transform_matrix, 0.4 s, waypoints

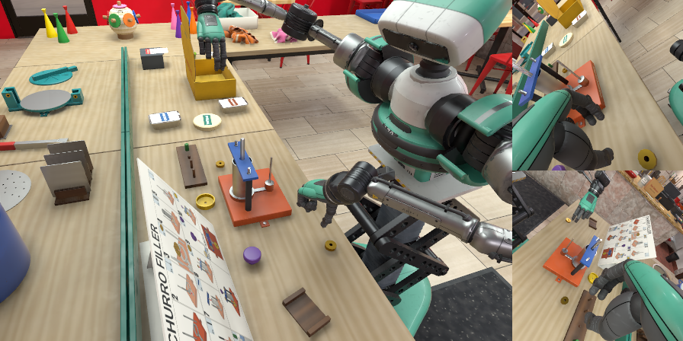R 532 -361 317, -1 0 -100, 4 100 0, 25, tips 15 27 124, 24 67 126, 6 68 125, -10 40 66, -21 39 60. L 393 106 96, 0 0 -100, -13 99 0, 42, tips 15 -18 125, 24 -75 125, 6 -75 125, -10 -40 66, -22 -39 60. Base. Camera 736 607 690, -26 -74 -62, -95 30 4
right matrix: -0.999 0.041 -0.006 0.532 0.041 0.999 0.000 -0.361 0.006 0.000 -1.000 0.317; gripper: 0.025; thumb: 0.015 0.027 0.124; index: 0.024 0.067 0.126; middle: 0.006 0.068 0.125; ring: -0.010 0.040 0.066; little: -0.021 0.039 0.060
left matrix: -0.991 -0.134 0.005 0.393 -0.134 0.991 -0.004 0.106 -0.004 -0.005 -1.000 0.096; gripper: 0.042; thumb: 0.015 -0.018 0.125; index: 0.024 -0.075 0.125; middle: 0.006 -0.075 0.125; ring: -0.010 -0.040 0.066; little: -0.022 -0.039 0.060
base: 0.000 0.000 0.000

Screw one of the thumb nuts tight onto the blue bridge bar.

right matrix: -0.999 0.041 -0.006 0.532 0.041 0.999 0.000 -0.361 0.006 -0.001 -1.000 0.317; gripper: 0.026; index: 0.024 0.067 0.125; ring: -0.010 0.040 0.065
left matrix: -0.984 0.180 -0.001 0.359 0.180 0.984 0.000 0.148 0.001 0.000 -1.000 0.040; middle: 0.006 -0.075 0.126; little: -0.021 -0.039 0.060
